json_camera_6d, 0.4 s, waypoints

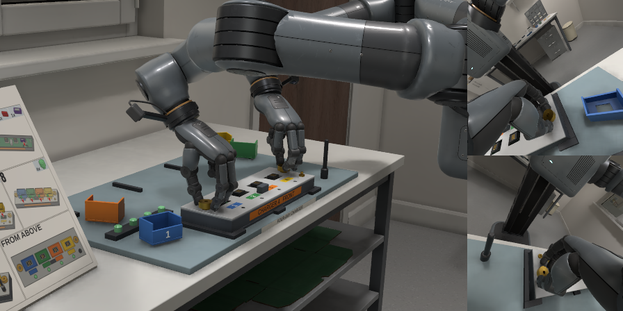R 103 11 1570, -4 97 25, 45 24 -86, 23, tips 16 31 123, 26 69 124, 6 71 124, -13 42 57. L -45 74 1333, -3 97 25, -91 -13 39, 15, tips 14 -30 123, 25 -65 126, 6 -57 124, -13 -41 62. Base. Camera 476, 4 -97 -26
{"right": {"position": [0.103, 0.011, 1.570], "rotation": [0.892, -0.076, 0.446, 0.451, 0.240, -0.860], "gripper": 0.023, "thumb": [0.016, 0.031, 0.123], "index": [0.026, 0.069, 0.124], "middle": [0.006, 0.071, 0.124], "ring": [-0.013, 0.042, 0.057]}, "left": {"position": [-0.045, 0.074, 1.333], "rotation": [-0.412, 0.218, -0.885, -0.911, -0.131, 0.392], "gripper": 0.015, "thumb": [0.014, -0.030, 0.123], "index": [0.025, -0.065, 0.126], "middle": [0.006, -0.057, 0.124], "ring": [-0.013, -0.041, 0.062]}, "base": [0.000, 0.000, 0.000]}

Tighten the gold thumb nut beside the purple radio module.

{"right": {"position": [0.099, 0.012, 1.570], "rotation": [0.182, -0.248, 0.951, 0.982, 0.087, -0.166], "gripper": 0.020, "thumb": [0.016, 0.031, 0.123], "index": [0.026, 0.067, 0.124], "middle": [0.006, 0.067, 0.124], "ring": [-0.013, 0.041, 0.058]}, "left": {"position": [-0.048, 0.076, 1.331], "rotation": [-0.412, 0.218, -0.885, -0.911, -0.130, 0.392], "gripper": 0.000, "thumb": [0.015, -0.040, 0.120], "index": [0.024, -0.057, 0.124], "middle": [0.006, -0.054, 0.123], "ring": [-0.013, -0.041, 0.059]}, "base": [0.000, 0.000, 0.000]}
